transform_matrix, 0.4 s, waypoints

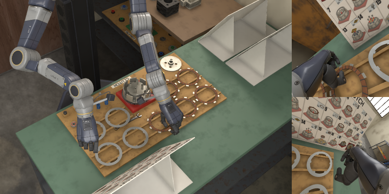R 599 -351 97, 0 0 -100, 91 -42 0, 12, tips 17 28 106, 17 67 108, 6 44 74, -10 40 66, -21 39 60. L 676 -29 17, 7 0 -100, -100 0 -7, 13, tips 17 -27 106, 17 -67 108, 6 -44 75, -10 -40 67, -21 -39 60. Base. Camera 1306 -699 1303, -49 42 -76, 61 79 3
right matrix: 0.424 0.906 -0.002 0.599 0.906 -0.424 0.004 -0.351 0.003 -0.004 -1.000 0.097; gripper: 0.012; thumb: 0.017 0.028 0.106; index: 0.017 0.067 0.108; middle: 0.006 0.044 0.074; ring: -0.010 0.040 0.066; little: -0.021 0.039 0.060
left matrix: -0.002 -0.998 0.067 0.676 -1.000 0.002 -0.002 -0.029 0.002 -0.067 -0.998 0.017; gripper: 0.013; thumb: 0.017 -0.027 0.106; index: 0.017 -0.067 0.108; middle: 0.006 -0.044 0.075; ring: -0.010 -0.040 0.067; little: -0.021 -0.039 0.060
base: 0.000 0.000 0.000

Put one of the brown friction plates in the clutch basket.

right thumb: 0.017 0.027 0.106; little: -0.021 0.039 0.059
left matrix: -0.007 -0.997 0.081 0.676 -1.000 0.007 0.002 -0.028 -0.003 -0.081 -0.997 0.011; ring: -0.010 -0.041 0.066
